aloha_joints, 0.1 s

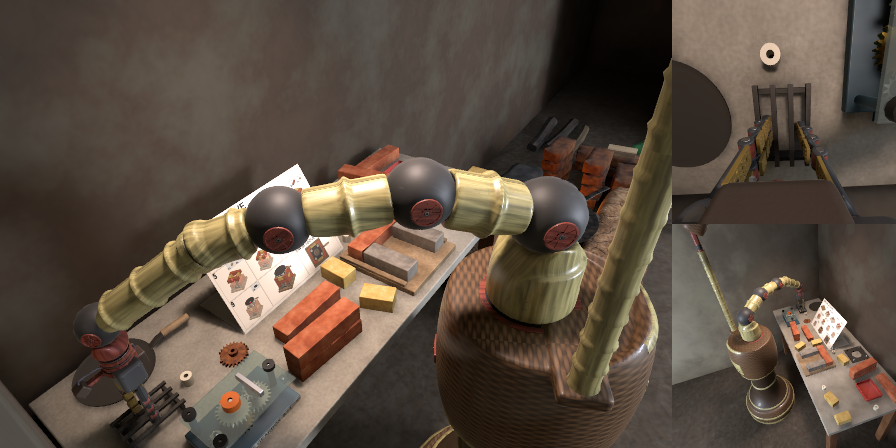R joints -16 72 13 38 0 57 133, 816 218 41, 0 -1 -100, -89 46 0, 39. Torso joints 253. Base. Camera 207 700 949, 22 -78 -59, -97 -21 -9
[-0.272, 1.253, 0.222, 0.669, -0.006, 0.992, 2.329, 0.30, 0.253, 0.000, 0.000, 0.000]

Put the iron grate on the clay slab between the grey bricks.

[-0.273, 1.250, 0.223, 0.671, -0.006, 0.991, 2.330, 0.15, 0.253, 0.000, 0.000, 0.000]
